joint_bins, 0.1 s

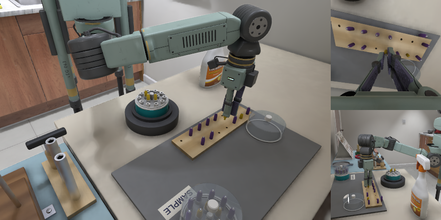R joints 14 105 -80 89 -75 100 -131, 682 286 87, 0 0 -100, -47 88 0, 8. Torso joints 617. Base. Camera 1065 -94 456, -73 34 -60, 40 92 2

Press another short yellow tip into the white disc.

136 130 135 139 133 131 129 1 128 128 128 128
